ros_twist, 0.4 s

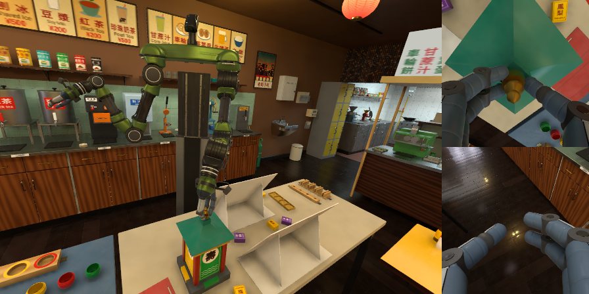R 268 -682 571, 9 -82 -56, -99 -10 0, 20, tips 0 -19 146, 12 18 146, -12 18 146. L 695 153 280, 0 0 -100, 94 -35 0, 17, tips 0 18 145, 12 -16 146, -12 -17 146. Base. Camera 1255 174 722, -95 3 -31, 1 100 7

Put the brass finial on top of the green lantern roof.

right_twist: {linear: {x: 0.000, y: 0.000, z: 0.000}, angular: {x: 0.00, y: 0.00, z: 0.00}}
right_gripper: {position: 0.019}
right_thumb: {thumb_x: 0.000, thumb_y: 0.000, thumb_z: 0.000}
right_index: {index_x: 0.000, index_y: 0.000, index_z: 0.000}
right_middle: {middle_x: 0.000, middle_y: 0.000, middle_z: 0.000}
left_twist: {linear: {x: -0.002, y: -0.002, z: 0.000}, angular: {x: 0.00, y: 0.00, z: -0.57}}
left_gripper: {position: 0.002}
left_thumb: {thumb_x: 0.000, thumb_y: 0.000, thumb_z: 0.000}
left_index: {index_x: 0.000, index_y: 0.000, index_z: 0.000}
left_middle: {middle_x: 0.000, middle_y: 0.000, middle_z: 0.000}
cmd_vel: {linear: {x: 0.000, y: 0.000}, angular: {z: 0.000}}
